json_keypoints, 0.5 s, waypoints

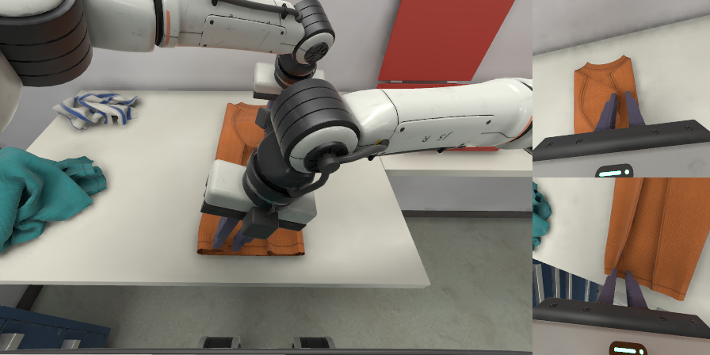R 300 64 807, 0 40 -92, 1 -92 -40, 20. L 615 -21 811, 42 14 -90, 4 -99 -14, 20. Base. Head 0 52. Camera 145 0 1172, 62 0 -78, 0 -100 0
{"right": {"points": [300.0, 16.1, 917.7, 300.1, 82.1, 815.5, 300.3, 45.1, 799.5]}, "left": {"points": [564.6, -37.7, 918.9, 615.8, -40.5, 808.5, 614.3, -0.7, 814.1]}, "base": [0.0, 0.0, 0.000], "head": [0.002, 0.902]}

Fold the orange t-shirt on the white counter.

{"right": {"points": [303.8, -3.5, 933.5, 303.7, 45.9, 822.3, 303.9, 6.8, 812.3]}, "left": {"points": [556.9, -56.5, 928.7, 607.9, -68.1, 818.8, 607.1, -27.9, 821.6]}, "base": [-0.1, 0.0, 0.000], "head": [0.000, 0.901]}
